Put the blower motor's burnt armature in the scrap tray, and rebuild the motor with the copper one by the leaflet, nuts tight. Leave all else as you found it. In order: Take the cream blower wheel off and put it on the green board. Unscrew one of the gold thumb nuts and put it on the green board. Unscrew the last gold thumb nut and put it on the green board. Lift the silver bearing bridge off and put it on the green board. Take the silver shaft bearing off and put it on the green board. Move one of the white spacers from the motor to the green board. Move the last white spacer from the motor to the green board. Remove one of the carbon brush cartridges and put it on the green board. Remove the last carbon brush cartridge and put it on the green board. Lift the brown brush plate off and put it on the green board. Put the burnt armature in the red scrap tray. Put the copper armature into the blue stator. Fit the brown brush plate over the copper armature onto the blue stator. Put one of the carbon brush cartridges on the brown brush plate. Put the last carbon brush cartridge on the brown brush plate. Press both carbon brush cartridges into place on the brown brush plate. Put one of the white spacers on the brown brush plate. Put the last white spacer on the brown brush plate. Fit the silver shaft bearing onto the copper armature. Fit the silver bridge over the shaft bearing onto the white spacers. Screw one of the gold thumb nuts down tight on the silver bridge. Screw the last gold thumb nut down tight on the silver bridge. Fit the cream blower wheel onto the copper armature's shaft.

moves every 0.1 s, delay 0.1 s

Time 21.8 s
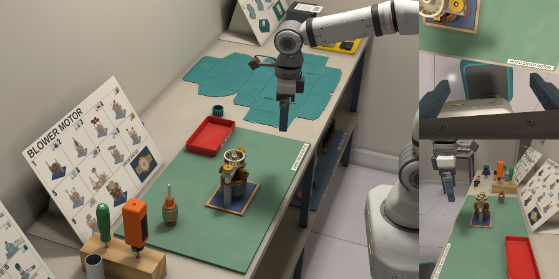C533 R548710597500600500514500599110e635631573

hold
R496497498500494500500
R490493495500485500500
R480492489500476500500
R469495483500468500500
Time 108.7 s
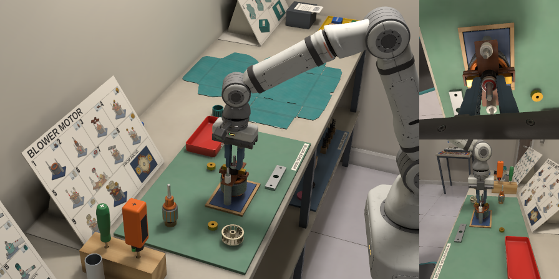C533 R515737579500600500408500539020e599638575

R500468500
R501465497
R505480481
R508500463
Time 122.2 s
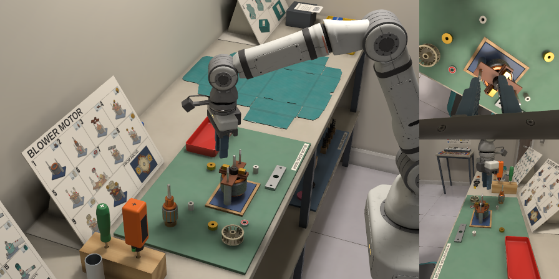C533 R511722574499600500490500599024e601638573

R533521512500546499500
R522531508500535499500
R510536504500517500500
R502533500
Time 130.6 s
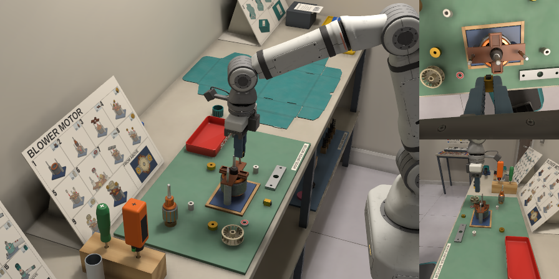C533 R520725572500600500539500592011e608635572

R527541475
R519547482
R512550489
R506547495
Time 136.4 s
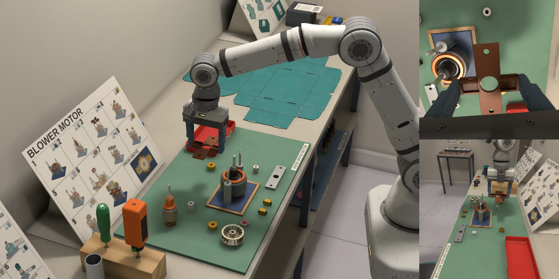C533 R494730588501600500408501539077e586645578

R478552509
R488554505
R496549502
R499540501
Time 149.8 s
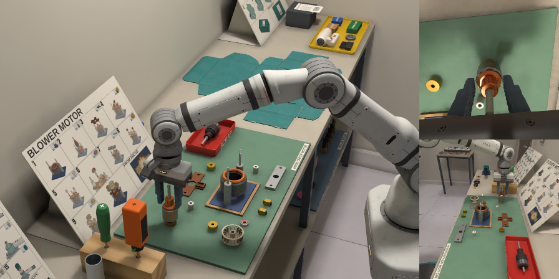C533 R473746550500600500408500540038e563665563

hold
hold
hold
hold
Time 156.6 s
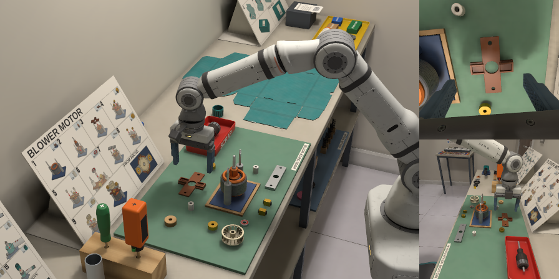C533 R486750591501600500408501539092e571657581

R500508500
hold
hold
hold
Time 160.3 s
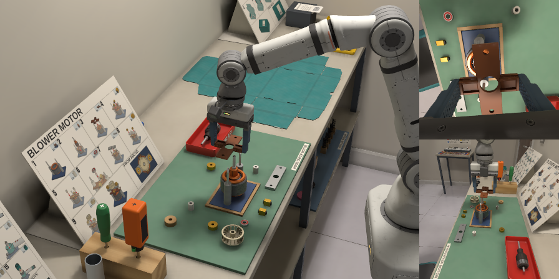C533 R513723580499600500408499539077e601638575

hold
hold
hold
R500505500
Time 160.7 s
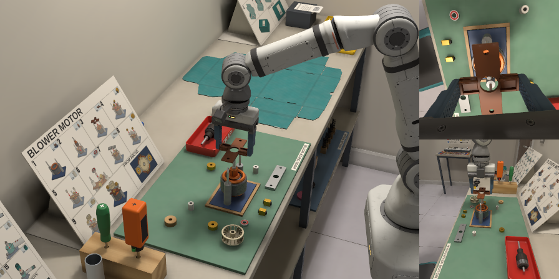C533 R515724579500600500408500538077e603637574

R500510500
R500513500
R500512500
R500511500
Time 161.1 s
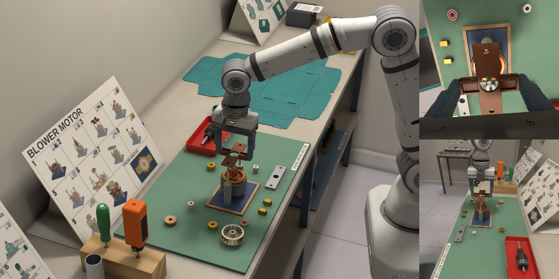C533 R515729579500600500408500538077e602637574

R500510500
hold
R500501500
hold
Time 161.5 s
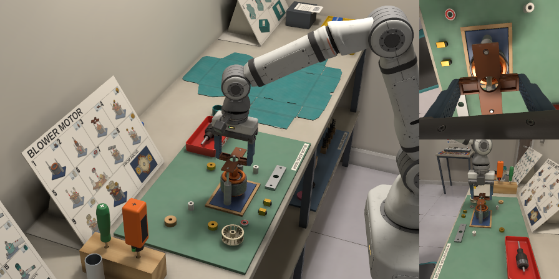C533 R515732579500600500408500538077e601638574

hold
R500501500
R501503501
R501504501
R500503500
R500503500
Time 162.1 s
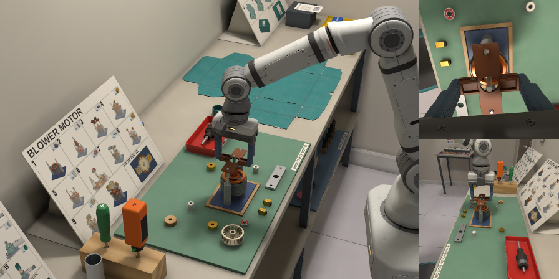C533 R515733579500600500408500538077e601638574

R500502500
R500501500
R500501500
R500502500
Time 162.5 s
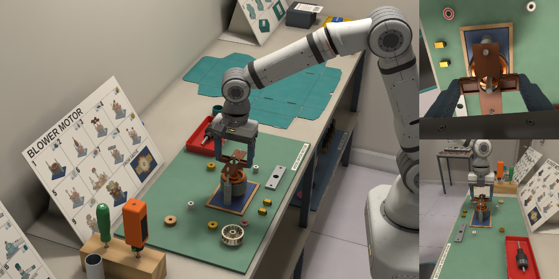C533 R515734579500600500408500538077e600638574

R500502500
hold
hold
hold
R500507500
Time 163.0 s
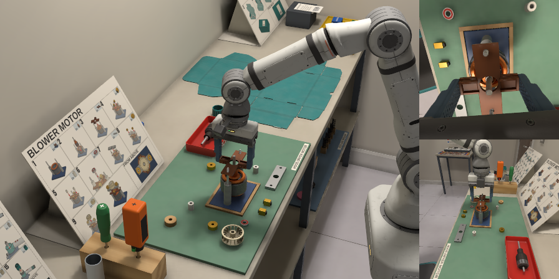C533 R515735579500600500408500538077e600638574

R500514500
R500518500
R500516500
R501513500
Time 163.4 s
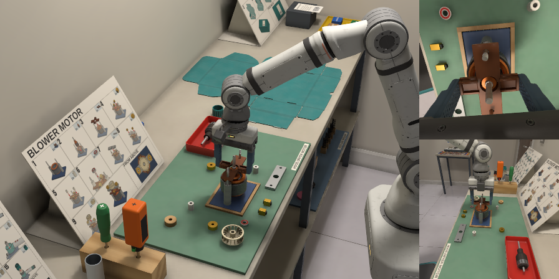C533 R515740579500600500408500538077e598639575

R500509500
R500504500
hold
hold
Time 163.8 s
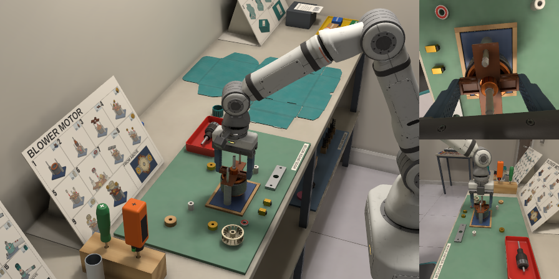C533 R515743579500600500408500538077e596640575

R500503500500501500515
hold
hold
hold
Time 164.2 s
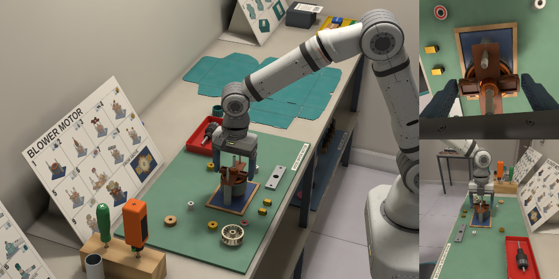C533 R515744579500600500408500539091e596640575

hold
hold
R500496500
R500490500
R500482500
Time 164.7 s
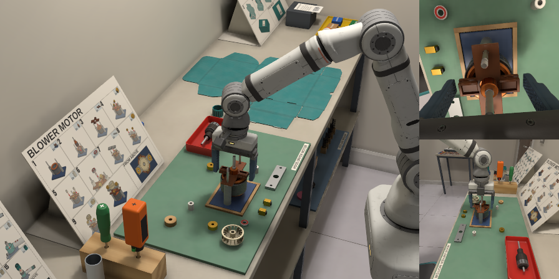C533 R515743579500600500408500539092e597639575

R500475500
R500469500
R500466500
R503469497500510500460
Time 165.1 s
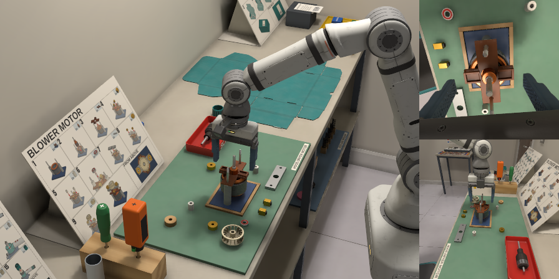C533 R515732579500600500408500539092e602637574

R509476491500527500460
R515486484500540500460
R519496480500545500460
R522506478499546500460
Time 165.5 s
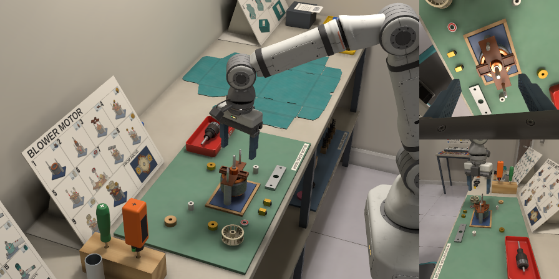C533 R519723574500600500433499574070e609635572

R523515477499547500460
R522524477500546500468
R520535478500545500500
R517542482499539500500
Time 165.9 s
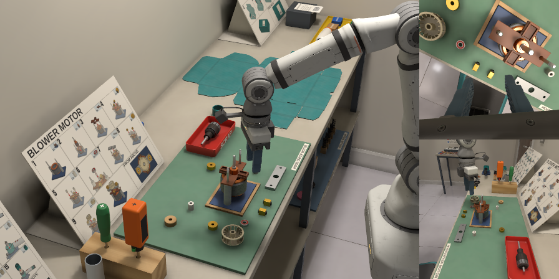C533 R528729566500600501487499599038e614634571

R511545488499530500500
R506540494499520500500
R503531497500512500500
R502519499500507500500
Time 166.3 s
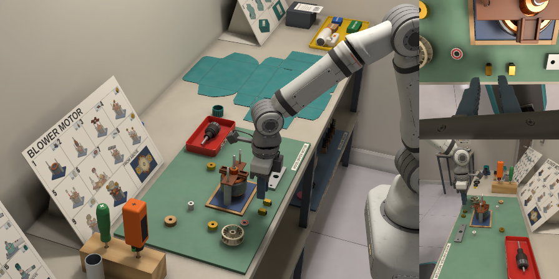C533 R533748560500600500533500594024e609635569

R501508500
hold
hold
hold
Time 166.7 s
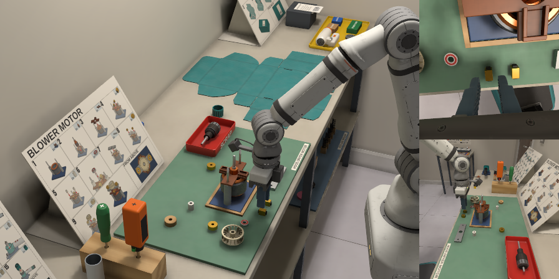C533 R534753560500600500539500592024e606636569

R500505500
R500510500
R500515500
R500517500
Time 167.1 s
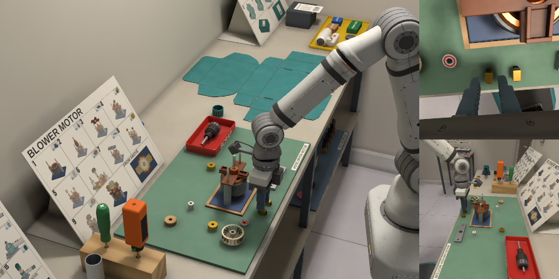C533 R534755560500600500539500592024e605636569

R500514500
R500509500
hold
hold
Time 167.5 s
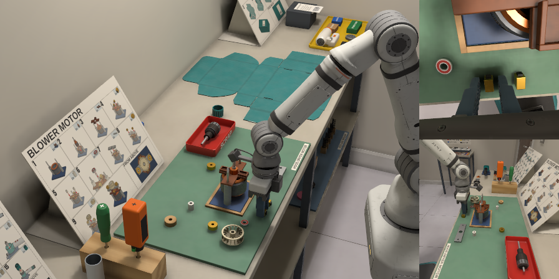C533 R534761560500600500539500592024e601638568

R500499500500500500476
hold
R500500500
hold
hold
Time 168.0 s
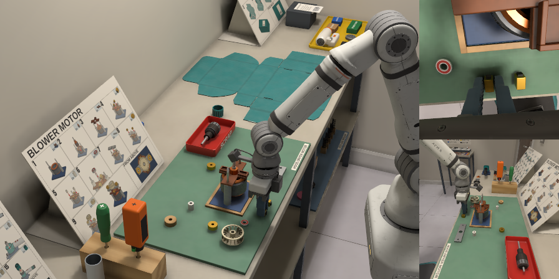C533 R534761560500600500539500592011e601638568

hold
hold
hold
R500490500
R500479500
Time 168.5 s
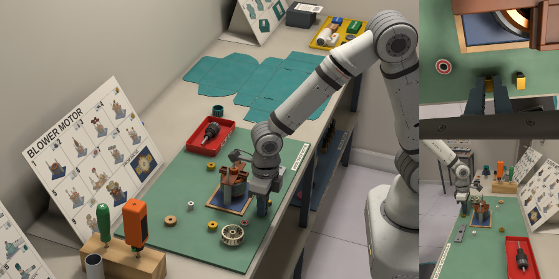C533 R534760560500600500539500592011e601638568

R499466501
R497457504
R491449509
R484446515
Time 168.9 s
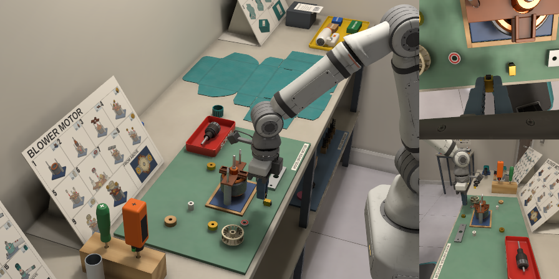C533 R532744561500600500539500592011e609635569

R475450522
R468458529
R463471533
R464485533
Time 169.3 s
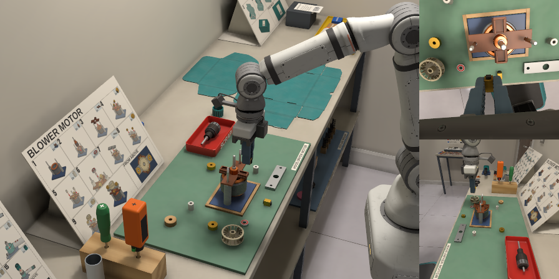C533 R521724571500600500539500592011e610635572

R471498527
R479506518
R489506509
hold
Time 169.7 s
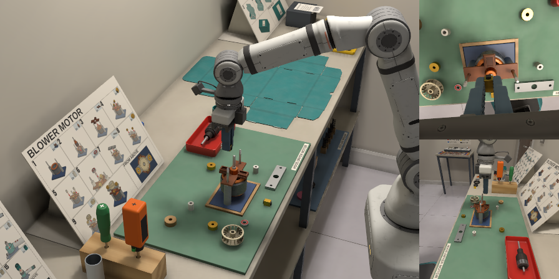C533 R509724581500600500539500592011e599639575

hold
hold
R500509500494500503500
R500518500488500505500
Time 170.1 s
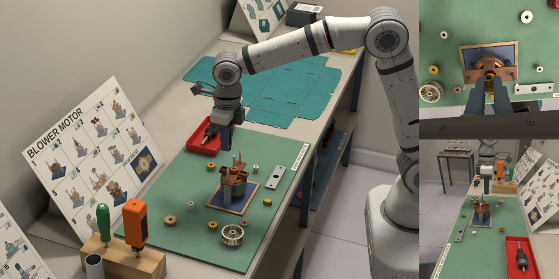C533 R509724581500600499539501592011e599639575

R501525501483500507500
R500527500482500507500
R500522501489500505500
R500516500496500502500
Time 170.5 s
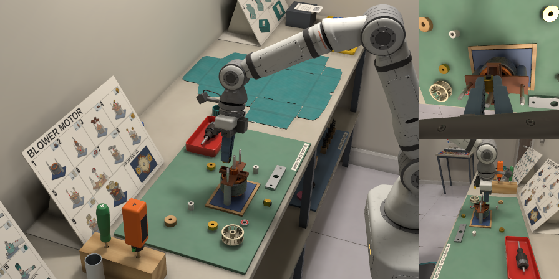C533 R510735582491597476538526589011e599639579

R501511499
R501508500
R501504501
R501501502501500500500
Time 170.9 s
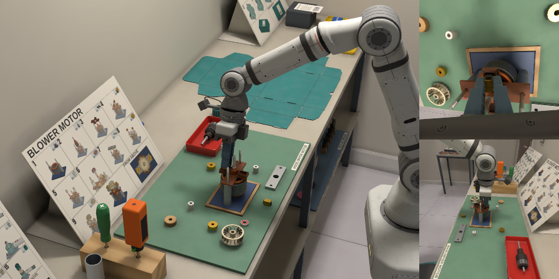C533 R510739582490596474538528588011e597640581

R501500501507500497500
R500501500514500494500
R500501499517500493500
R499501499516500493500
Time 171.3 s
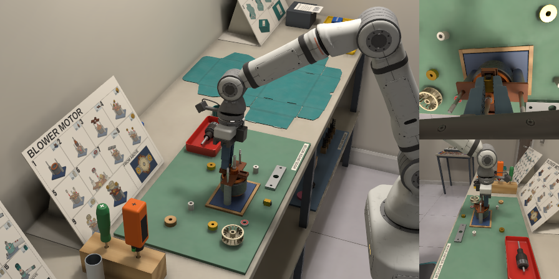C533 R510740582496600491539510592011e595640577

R500501500510500496500
R500501500
hold
hold
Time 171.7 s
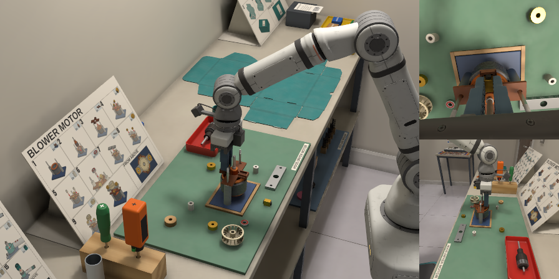C533 R510740582500600500539500592011e594641576

R500500500500500500513
hold
hold
hold
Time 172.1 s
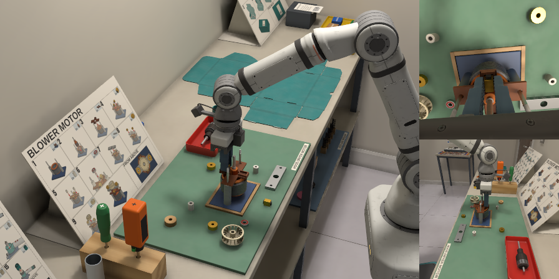C533 R510740582500600500539500592018e593641576

hold
hold
R500498499
R500490499
R500480500
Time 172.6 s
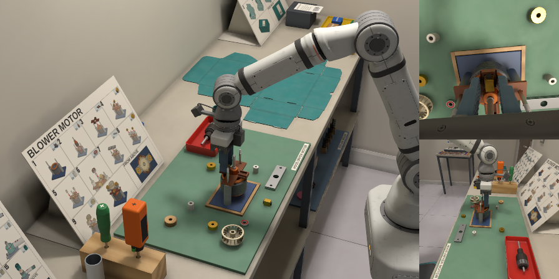C533 R509739581500600500539500592024e594641576

R500469501
R503464499
R519473492
R536488484
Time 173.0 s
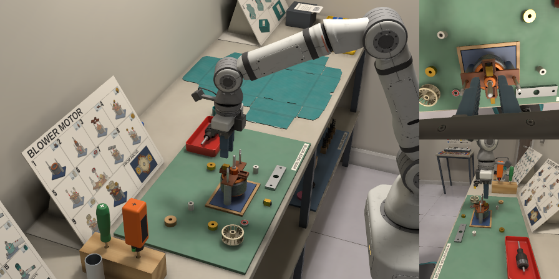C533 R511727581499600500539500592024e598639575

R543505481
R542519482
R537531484500500499500
R532537487
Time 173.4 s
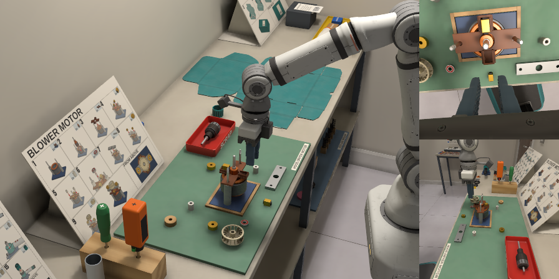C533 R529731573499600500539500592024e613634573

R522540491
R514539494
R507533497
R503524499
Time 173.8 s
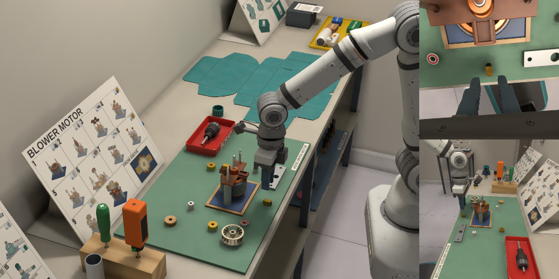C533 R537749570500600500539500592024e612634572

R500512500
R500504500
hold
hold
R500504500
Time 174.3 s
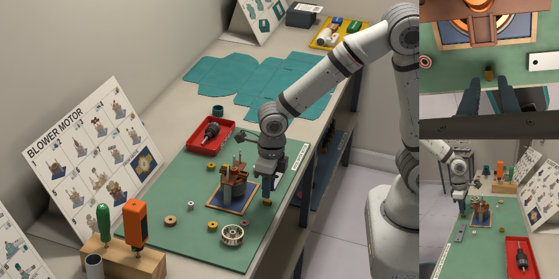C533 R538753570500600500539500592024e610635572

R500510500
R500515500
R500517500500499500500
R501514500
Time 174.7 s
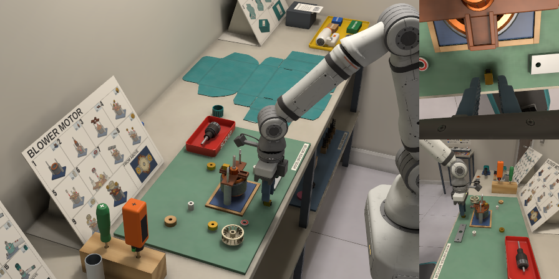C533 R538757570500600500539500592024e606636572

R501508500
R500503500
hold
R500500500
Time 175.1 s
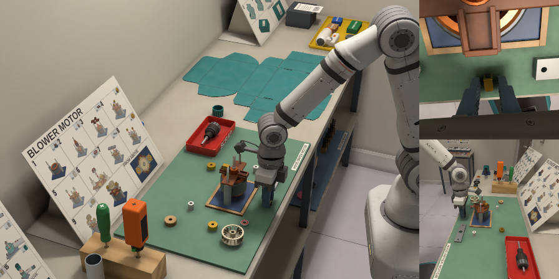C533 R538761570500600500538500592024e604637572

R501500500500500500476
hold
hold
hold
